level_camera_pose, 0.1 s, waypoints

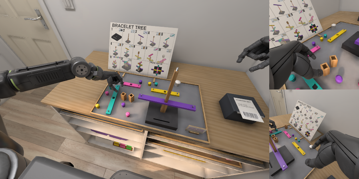R 345 196 286, -49 87 -9, -18 0 98, 20, tips 13 16 105, 13 62 105, 5 36 62, -9 34 56, -18 33 50. L -80 406 385, 42 86 -28, -55 0 -84, 20, tips 13 -16 105, 13 -62 105, 5 -37 63, -9 -34 56, -18 -33 50. Base. Camera 495, 0 74 67, 100 0 0
R586549321451587491482500598020t500500500i500500500m500500500r500500500l500500500 L480602346542586472445500416020t500500500i500500500m500500500r500500500l500500500 B500500500

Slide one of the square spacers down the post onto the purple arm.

R586549322451587491483500599020m500500499r500501499 L483607345542586472445500416020t500500499i500501500l501500499
